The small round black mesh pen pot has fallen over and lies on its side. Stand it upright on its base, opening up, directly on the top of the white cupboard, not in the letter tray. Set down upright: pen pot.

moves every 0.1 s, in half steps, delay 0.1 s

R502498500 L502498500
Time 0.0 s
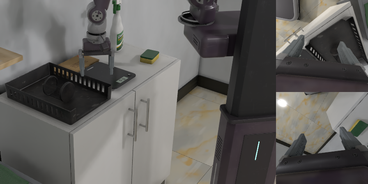C529 R578674723500600500402500480094e609564691 L468685613500600500402500481094e497564619

L496500504500496500500
L487504513498490500500
L468508530494482498500
L451514547492472499500
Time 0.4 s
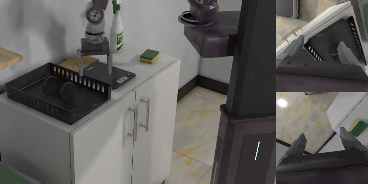C529 R578674723500600500402500480094e609564691 L465686615500600499403500475094e496565620

R502500500 L438516560488464501500
L432518564486462503500
L428516565484462507500
L428516565483462509500
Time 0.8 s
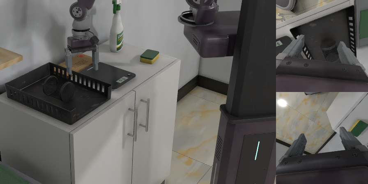C529 R578674723500600500402500480094e609564691 L451690628502599490413496451094e490572631

L428518565483462513500
L428522563485464517500
L431524556485466519500
L439524548485468521500
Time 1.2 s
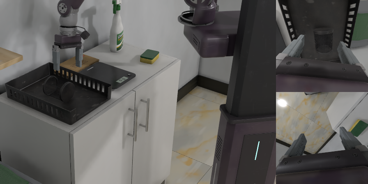C529 R578674723500600500402500480094e609564691 L436694642498597477430482431094e485585644

L454522533489474519500
L471516520495482514500
L487508509497490508500
hold
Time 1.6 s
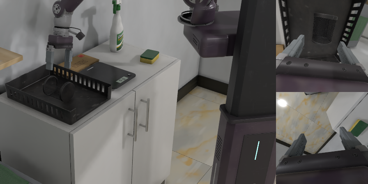C529 R578674724500600500402500480094e609564691 L427699649492595469446470422094e483598652

L502500498500500502500
L502498498
hold
hold
hold
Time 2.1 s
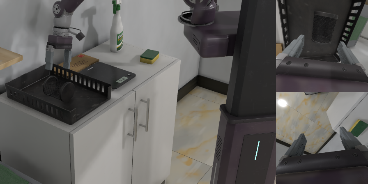C529 R578674723500600500402500480094e609564691 L426699649491595469447469421094e483599652

L504496498
hold
L504496496
hold
hold
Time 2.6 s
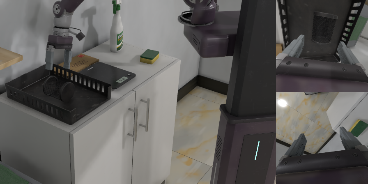C529 R578674723500600500402500480094e609564691 L426699648491595469447469421094e483599652

L502510494
L501524488
L501538480
L498548476
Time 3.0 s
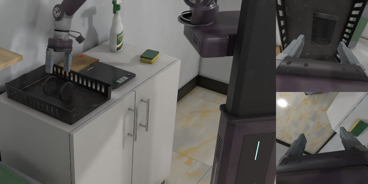C529 R578674723500600500402500480094e609564691 L426702647491595468447469421094e482601651

L498556476
L499554478
L499544482
L499534484
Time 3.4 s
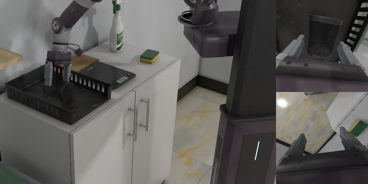C529 R578674723500600500402500480094e609564691 L426714642492595468446469421094e481612649

L499522488
L500514494
hold
hold
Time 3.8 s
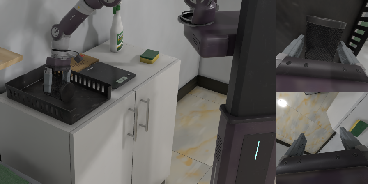C529 R578674723500600500402500480094e609564691 L425719640492595468447469421094e481618647

hold
L504498498
L504498498500498500460
R502498498 L502496498500498500460
L502496498502500500460
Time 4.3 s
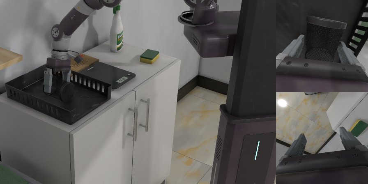C529 R578674723500600500402500480094e609564691 L425719640492595468447469421092e481619647

L502498498502500500490
L502498498500500500490
L502498500500500500490
hold
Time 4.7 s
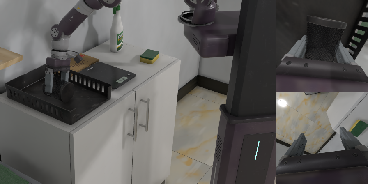C529 R578674723500600500402500480094e609564691 L425719640492595469447470421078e481619647

hold
L504498498
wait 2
L504488498
L504474500500502502500
L504450504504504506500
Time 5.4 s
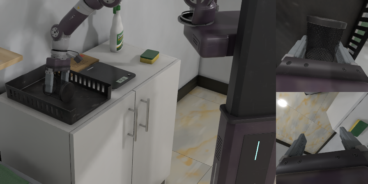C529 R578674723500600500402500480094e609564691 L425719640492595469447470421078e481618647

L508430507511508509500
L519416515517514513500
L532410524521518515500
L546416537525520514500
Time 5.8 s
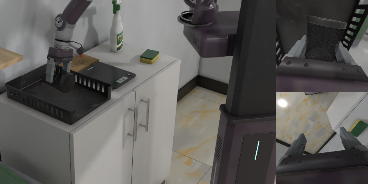C529 R578674723500600500402500480094e609564691 L426706642483596476444471423078e482599646

L555428547527520514500
L564442554529518514500
L568454560531516514500
L574466563531516514500
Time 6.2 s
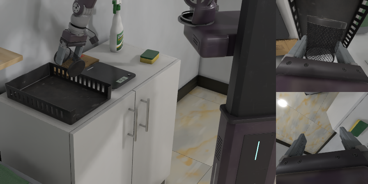C529 R578674723500600500402500480094e609564691 L437691652469595498436478426078e492577645

Re500498500 L578474563531516514500e542470501
L580482565533514514500
L580486567535512512500
L576490565537512512500
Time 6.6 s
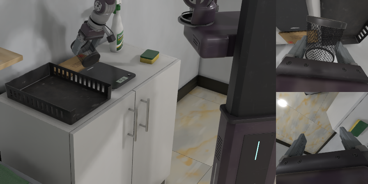C529 R578674723500600500402500480094e609564691 L452685666460589522431486429078e502570646

L574494565537510512500
L574498565537508512500
L576502563537506510500
L576506563537504512500
